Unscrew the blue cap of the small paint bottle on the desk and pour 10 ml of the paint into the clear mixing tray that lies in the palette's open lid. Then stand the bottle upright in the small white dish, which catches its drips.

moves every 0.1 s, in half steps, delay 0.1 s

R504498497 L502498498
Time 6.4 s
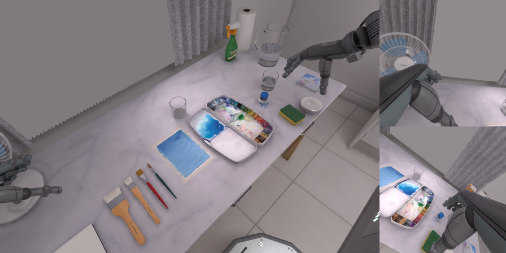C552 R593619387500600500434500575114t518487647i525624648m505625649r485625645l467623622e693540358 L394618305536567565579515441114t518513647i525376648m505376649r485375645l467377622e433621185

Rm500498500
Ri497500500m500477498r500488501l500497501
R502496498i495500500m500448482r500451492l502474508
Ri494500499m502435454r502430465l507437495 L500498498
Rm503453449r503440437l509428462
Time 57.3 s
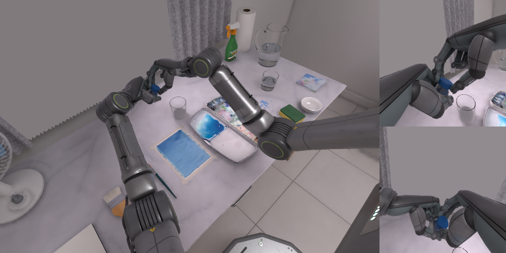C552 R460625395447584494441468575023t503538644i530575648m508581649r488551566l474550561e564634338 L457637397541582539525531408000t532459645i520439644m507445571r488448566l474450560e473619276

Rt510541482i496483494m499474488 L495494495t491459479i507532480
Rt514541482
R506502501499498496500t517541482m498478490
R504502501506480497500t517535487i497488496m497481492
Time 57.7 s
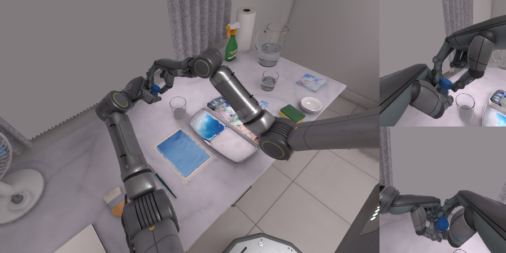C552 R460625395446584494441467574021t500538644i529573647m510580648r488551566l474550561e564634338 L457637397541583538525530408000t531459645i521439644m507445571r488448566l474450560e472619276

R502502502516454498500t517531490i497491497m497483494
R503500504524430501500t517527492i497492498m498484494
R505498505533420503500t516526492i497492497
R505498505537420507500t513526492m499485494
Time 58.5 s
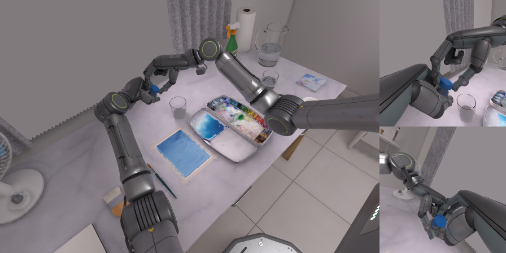C552 R461625396449585487414449503026t522535647i529582649m506577648r488551566l474550561e571624357 L456637397541582540526532409000t531459645i520439645m507445572r488448566l474450560e472619275

R501500494548416511500t496522493m502492497
R501500494550414509500t495523492m502494497
R501500496552412509500
R502498500552414509500
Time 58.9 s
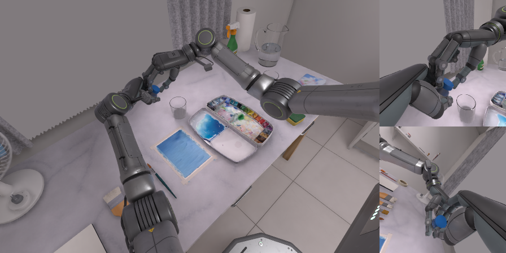C552 R460625396448584487429449452027t517535647i529580649m508580648r488551566l474550561e565612365 L456637397541582540525531408000t529460645i521439645m507445572r488448566l474450560e472619276

R502498500548418509500
R502498500546424508500t501521493i498487497m500489497
R502498500539434507500t501514496i498492498m500493498
R502498498527454502500t500503500i499498500m500498500
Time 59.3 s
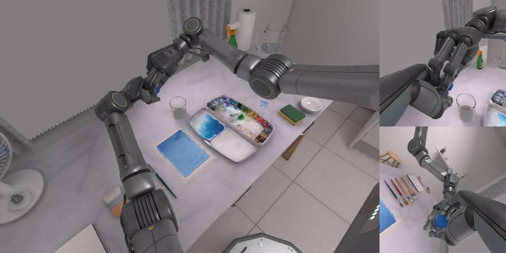C552 R460625397448584486461462416027t517536647i530581649m508580648r488551566l474550561e554594370 L456637397541583538524531408000t529460645i521439645m507445572r488448566l474450560e472618276

Rt500499500i499500500m500500499
Rt499499500m500501500
R505500495t499499500i500500499
R505500495502500498500t499499500i500500499m500501500
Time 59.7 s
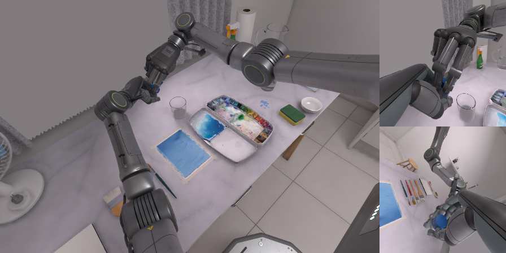C552 R460625397449585485470467411031t517534647i529583649m508582648r488551566l474550561e550587371 L456637397541583538524531408000t529460645i521439645m507445572r488448566l474450560e472618276

Rt500496500i500503500m500503500
Rt500490500i499507500m500508500r500498504l501498503 Lt492462482i506529482
R503498495t501489500i499509500m500510501l501497504 Lt490468486i504523487
Ri499506500m500508501r500498508l501498507 Lt490471489i504520490
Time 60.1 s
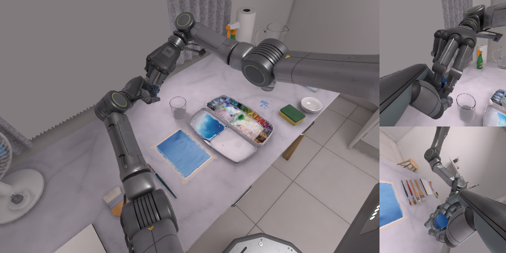C552 R460625397450585486470467410046t517526648i529590649m508590648r488549570l474548563e550588371 L456637397541583538524531408001t528461645i521439645m507445572r488448566l474450560e472618276

Ri500501501m500502501r500499506l500499505
Ri500498500m500498500l500500504 Lt493469487
R501496496498506500500i500497500r500500502
R501494496485526496500m500498500r500500502l501500502 Lt496468487
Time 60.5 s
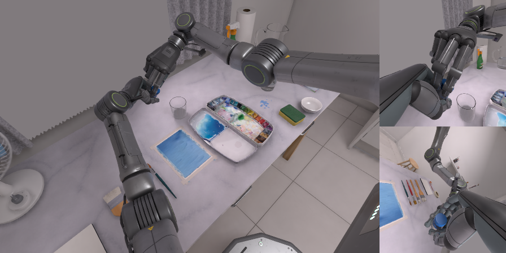C552 R460625397450585486470467411051t517522647i528590649m507591649r488549576l474547569e550588371 L456637397541583539524531408002t524462646i520439645m507445571r488448566l474450560e472618276

R503494495473548494500r500500502
R505494495462562491500r500500502
R505492493458572490500r500499502l500500501
R505488493454576490500 Lt497468487
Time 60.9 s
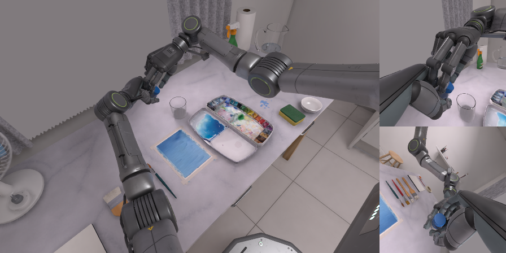C552 R461625397450586486444456430050t517522647i528589649m507590649r488548578l475547570e559602369 L456637397541583538524531408002t524462646i520439645m507445571r488448566l474450560e472618276

R505488493452580489500
R505488495452580491500 Lt498466486i504521489
R506488497452580491500 Lt499462483i505525486
R504488497454580490500 Lt500457479i506529482
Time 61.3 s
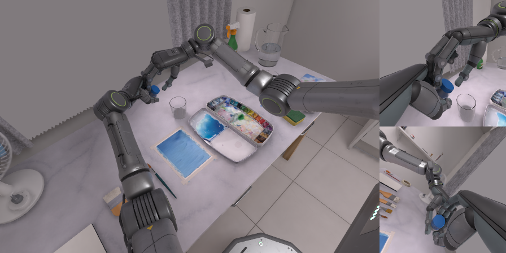C552 R462624396450586486419448473049t517522647i528589649m509588649r488548579l475547571e569617363 L456637397541583538524530408002t525462646i521439645m507445571r488448566l474450560e471618276

R504488497454580490500 Lt500455477i506532480
R502490500454580490500m498503501 Lt500456477i506531480
R500494498454580488500m498504501
R499496496454580488500
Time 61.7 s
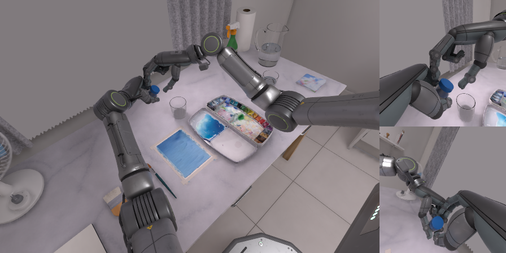C552 R462622397449585485415453523050t517522647i528589649m507589649r488548579l475547571e572626355 L456637397541583538524530408001t526461646i521439645m507445571r488448566l474450560e472618276

R497496494454580486500 Lt498461481i505527484
R499496496454582486500m500499500 Lt497467486i503521489
R497498496452584487500m501499500
R497500496447592485500i500502501 Lt498462483i504525486
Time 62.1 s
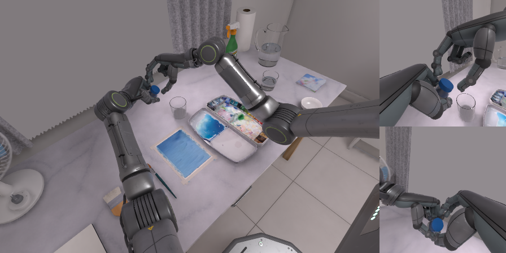C552 R462622396449585485433472568049t517522647i528587649m507590649r488548579l475547571e567630346 L456637397541583538524531408001t526461646i522439645m507445572r488448566l474450560e472618276

R495502497443598484500i500503501 Lt500458479i505529482
R493504495439606480500i500504501 Lt500456477i505531480
R491508493436610479500i500503500 Lt500458479i506529482
R491510493451588483500i500500499 Lt497465484i504523487m500501502r500500499
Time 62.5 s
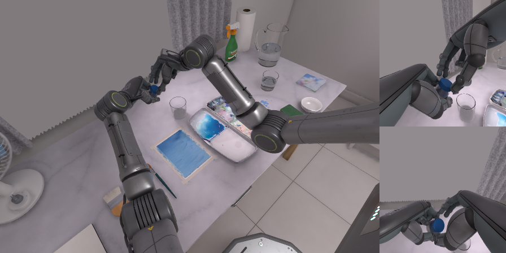C552 R461623396448584485480505598051t517522647i528591650m508590649r488548579l475547571e554626339 L456637397541583538524531408000t528460645i521439645m507445571r488448566l474450560e472618276

R493508493470554488500 Lt496470488i503518491
R497506494i500499500
R499502496
hold
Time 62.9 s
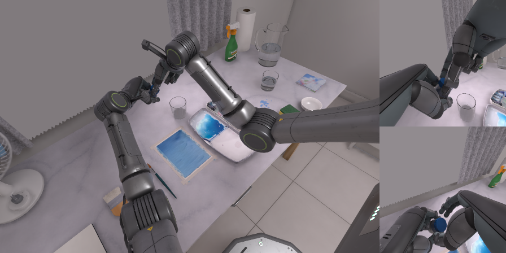C552 R460624396449585486504518598050t517522647i528590649m508590649r488548579l475547571e547622338 L456637397541583539524531408001t528461645i521438645m507445572r488448566l474450560e472618276

hold
Lt498469488m501501503r500500501
hold
R502498498502500502500
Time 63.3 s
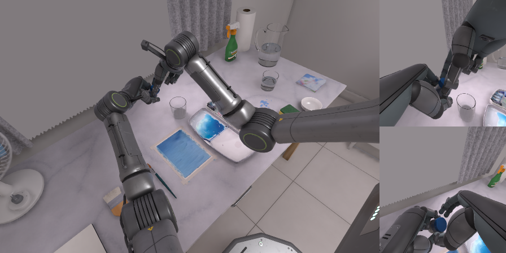C552 R460624395449585486504518598050t517522647i528590649m508590649r488548579l475547571e547622338 L456637397541583539524531408001t528460646i521438645m508445572r488449567l474450560e472618276

R503496493505502503500
R505496489509506507500
R504494485511508508500
R504494485509508509500t501502501i500497500m500497500
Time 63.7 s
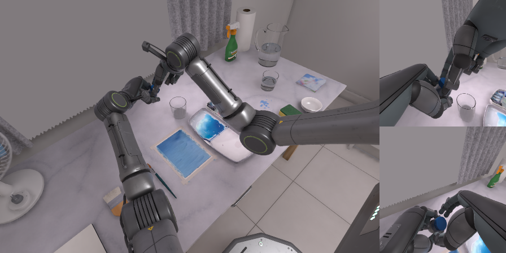C552 R460624395447584490505515599050t517522647i528590649m508590649r488548579l475547571e547625334 L456637397541583538524531408001t528460646i521438645m508445572r488448567l474450560e472618276

Rt501504501i500494500m500495500
Rm500495500
Rt500505500i500494500m500495500
R502498498502500500500t500505500i500494500m500495500
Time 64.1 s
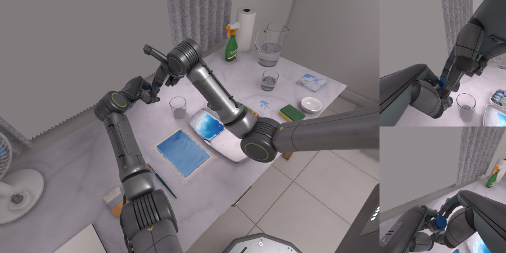C552 R460624394444583493507513599040t518526648i528584649m508585649r488548579l475547571e547626332 L456637397541583539524531408001t528460646i521438645m508445572r488448567l474450560e472618276

Rt500505500i500494500m500494500
Rt500505500i500499500m500500499 Lt498468486i503522488m500501503
Rt500505499m500501499 Lt499463483i504526485
Rt500506499 Lt500459479i505530481
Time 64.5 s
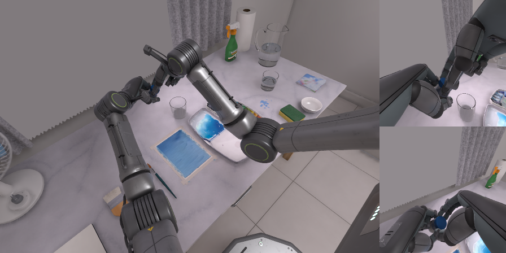C552 R460624394445583494507512599033t518532648i529582650m508583649r488548579l475547571e547626331 L456637397541583539524531408001t528460646i521438645m508445572r488448567l474450560e472618276

Rt500505500 Lt500458478i506531481r500500499
Rt500501500i499496499m500499500 Lt498465484i504524487m500501502
Rt500508498i499491498m500494499r500501497l500500498 Lt498467485i504523488
Rt501516495i498487497m499490497r500500496l501500497 Lt498462481i505527484
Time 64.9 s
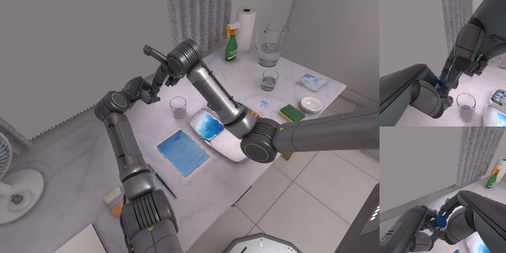C552 R460624394445583494507512599031t518534648i529582650m508584649r488548578l474547571e547626331 L456637397541583539524531408000t530460645i521438645m508445571r488449566l474450560e472618276

Rt502519494i498486497m499489497 Lt499457478i507531481m500501503
R502498498508488501500t502519494i498486497r500500497l501501497
R502498498529456504500m500489496r500500497l501501497 Lt499458478
R504500497549426505500r500500497 Li507531481
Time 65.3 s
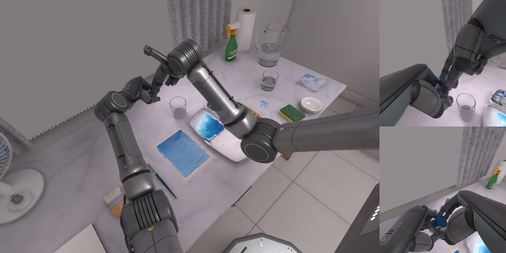C552 R460624394445583494501508600028t519536647i529581650m507582649r489548574l475548566e549627331 L456637397541583539524531408000t530459645i520439645m508445571r488449566l474450560e472619276

R506500497562408507500t501518494i498486496r500500497l500500497
R506498497566402507500m500490497r500501497
R506498497564406509500r500501497l500500497
R504498499560410508500r499501497l500501497
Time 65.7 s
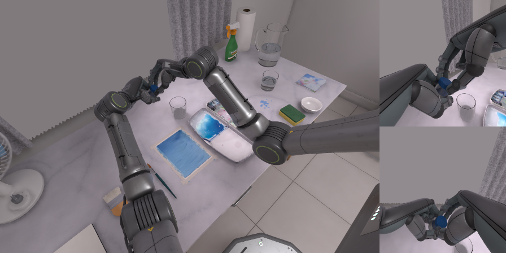C552 R461624394446584494452475584028t518536647i529580649m507582649r489548570l475548563e561634335 L456637397541583539524531408000t531459645i520439645m508445571r488449566l474450560e472619276

R504500499556416508500
R504498499554420509500i498488497r499501498
R504498497552422509500r500502499l500501499
R504496497549422507500
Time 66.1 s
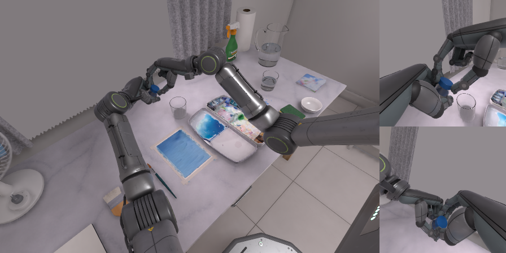C552 R461624394445583494423453543028t518535647i528580649m507582649r488549567l474549561e571634344 L456637397541583539524531408000t531459645i520439645m508445571r488449566l474450560e472619276

R502496500549422507500
R502496500549424507500r500501499
R500496498549424507500
R499496496551420505500 Lt496459479
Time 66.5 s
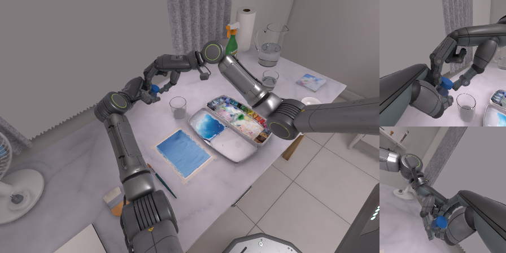C552 R461624395444583494417444494028t518535647i528579649m507581649r488551567l474549561e573627355 L456637397541582539525531408000t531459645i520439645m508445572r488449566l474450560e472619275

R499496496553418505500
R500496498555414504500
R500496498557412506500
R500494498561408505500
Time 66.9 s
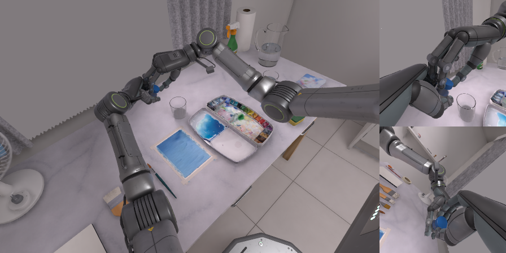C552 R461624395445583494434452443028t517534647i528579649m507581649r488551567l474549560e567614364 L456637397541583539524531408000t531459645i520439645m508445572r488449566l474450560e472619276

R499494496561406505500
R499494496563404505500 L502494498500500500500
R501490496551422503500
R505486495533450501500t502522494i499490497m500492497
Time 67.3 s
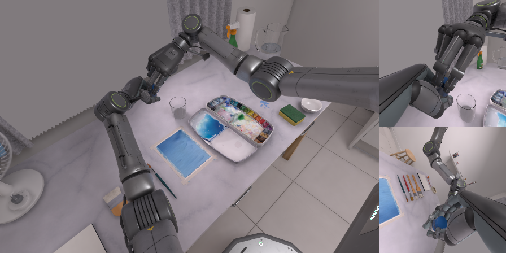C552 R461624395444582494475476406028t518534648i528578649m507580648r488551567l474549560e554596369 L456637397541582539524531408000t531459645i520439645m508445572r488449566l474450560e472619276

R509486495
R507488495
L504498499
hold
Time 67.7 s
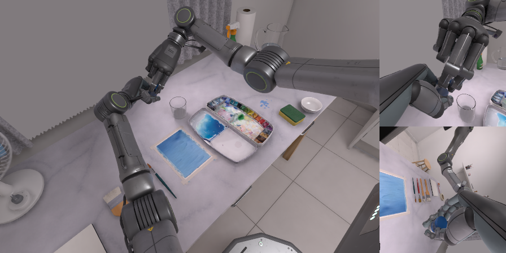C552 R462622395444583493485482403028t518534648i529579649m507581648r488551567l474549560e552592370 L456637397541582539524531408000t531459645i520439645m508445572r488449566l474450560e472619276

Lt494465484i505526485m500501502
Lt493472489i504520490
R503496495
R512486496
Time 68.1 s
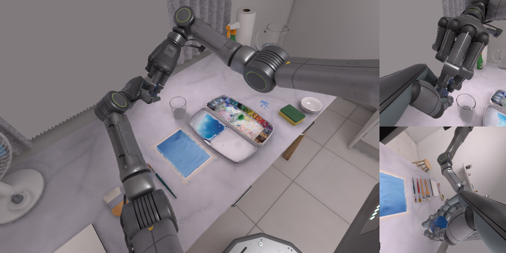C552 R462622395445583494485482403028t518535648i529579649m507581648r488551567l474549560e552592370 L456637397541583539524531408001t530460645i520438645m508445572r488449566l474450560e472618276

R522472499500504500500
R545458504498510498500
R570454508493520497500
R597470515489536493500
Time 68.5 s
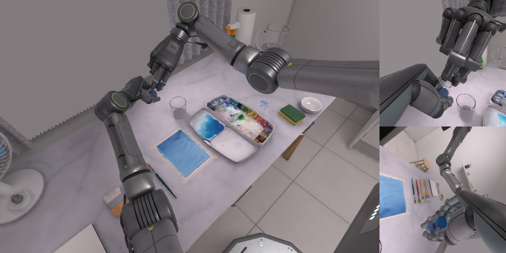C552 R467617396445583495480482404028t518535648i529579649m507581648r488551567l474549560e557596372 L456637397541583539524531408001t530460645i520438645m508445572r488449566l474450560e472618276

R614492518485548492500
R630516522482562488500 L501500494500500498500
R643534526478574487500 L500502488501498492500
R652544529476582485500 L501506478502494486500
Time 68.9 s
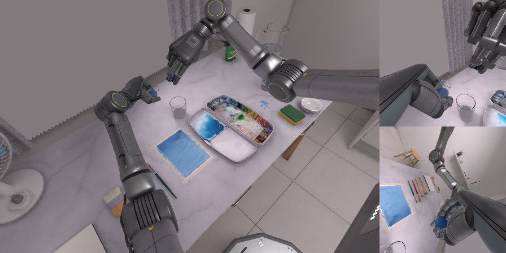C552 R487618401450587505451476416028t518535648i529579649m507581648r488551567l474549560e580611373 L456637397542582539525531408001t530460645i520438645m508445572r488449566l474450560e472619276

R656550530474586486500 L501510467505492477500
R658550532474588486500 L502514459506490471500
R658550532474588486500 L502518455507490465500
R656550532474588486500 L501520453507488463500
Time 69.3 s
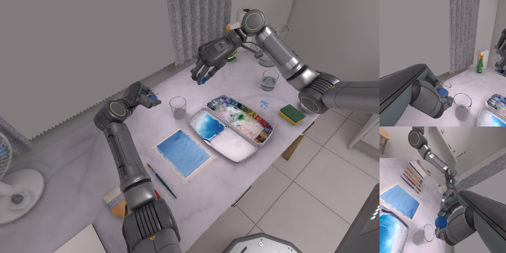C552 R512626407463592513416472454028t518535648i529579649m507581648r488551567l474549560e611622370 L457639392551574543534529410001t530460645i520438645m508445572r488449566l474450560e473625270

R654550535476588485500 L501520453507488463500
R654550535476588485500 L501520453507488463500
R655550537476588485500 L503520453507490463500
R655550537475588483500 L503520453507490465500
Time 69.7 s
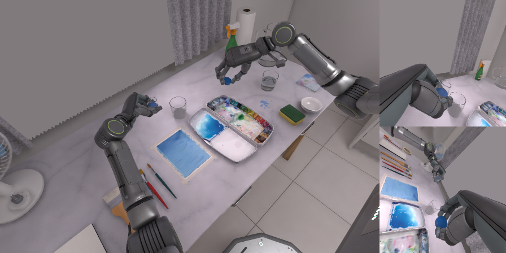C552 R538635414478596514403477503028t518535648i529579649m507581648r488551567l474549560e639622365 L458642385562561550545525414001t530460645i520438645m508445572r488449566l474450560e474632262

R655550537475590483500 L504520455507490465500
R653554537475590483500 L503516461506490469500
R651562537475590483500 L503514467505492475500
R634584534478580485500 L503508477502494484500t493471488m500501503
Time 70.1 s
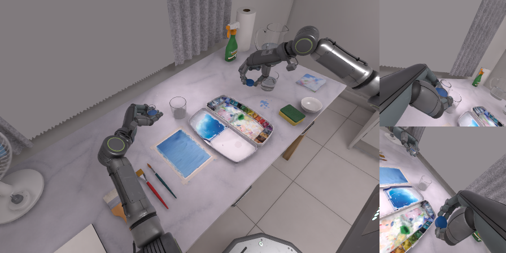C552 R563644420492599507415490552028t518535648i529579649m507581648r488551567l474549560e658617359 L459644379569547555554519418001t530460645i520438645m508445572r488449566l474450560e477638255

R609612529482564486500
R575634520488542490500
R544644510
R523630503499510496500
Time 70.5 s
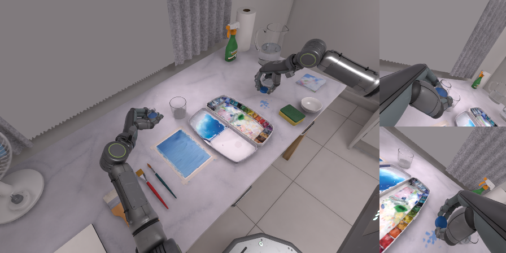C552 R579663424499600500433500575028t518535648i529579649m507581648r488551567l474549560e662622352 L459645378569544557556517419001t529460645i520438645m507445572r488449566l474450560e478639253

R508602497
R501572496
R499548496
R499532496
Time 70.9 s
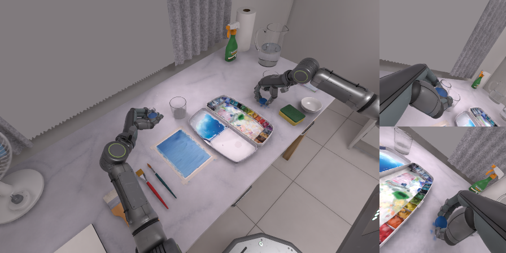C552 R580678424500600500435500576028t518535648i529579649m507581648r488551567l474549560e658630346 L459645378570544556555517419001t529460645i520438645m507445572r488449566l474450560e478639253

R500522498
R500512498500500500500
hold
hold
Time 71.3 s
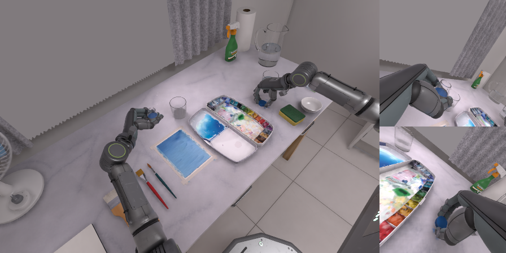C552 R580680424500600500435500576028t518535648i529579649m507581648r488551567l474549560e657631345 L459645378570544557555517419001t529460645i520438645m507445572r488449566l474450560e478639253

hold
hold
hold
L498500500
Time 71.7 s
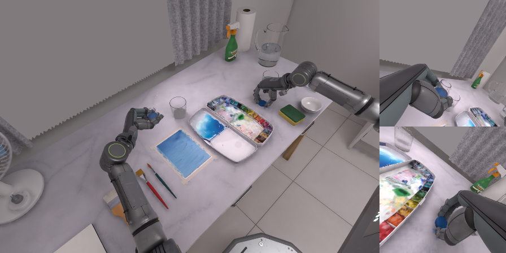C552 R580680424500600500435500576028t518534648i529578649m507581648r488551567l474549560e657630345 L459645378570544556555517418001t529460645i520438645m507445572r488449566l474450560e478639253

Rt503521494m500491497
hold
hold
R499508496t503520494i498491498
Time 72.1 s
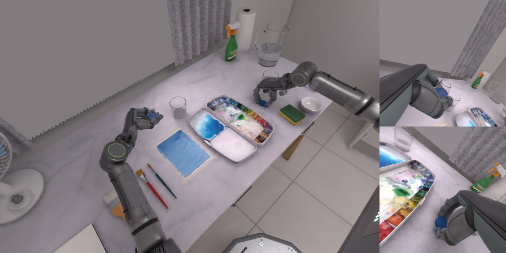C552 R580680424500600500434500576028t518534648i529578649m507581648r488551567l474549560e657630345 L459645378570544556555517418001t529460645i520438645m507445572r488449566l474450560e478638254

R499504496t501510498i499496499m500496499
R501500496t500499500i500501500m500500501
R501498496m500501500
Rt500499500
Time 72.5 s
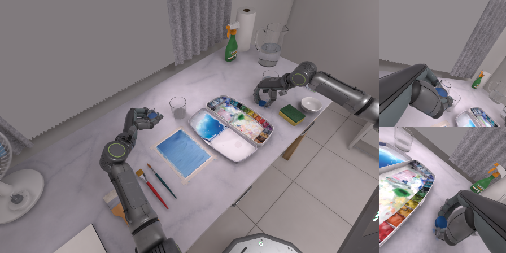C552 R580680424500600500435500576030t517533648i529580649m507582649r488551567l474549560e657630345 L459646378570545556555517419001t529460645i520438645m507445572r488449566l474450560e478639254

Rt500499500i500501500m500501499
Rt500498500i500501500m500501500
Rt500494500i500505500m500505500r500499501l500500501
R499496496t501488500i499510500m500510500r500500504l500498504
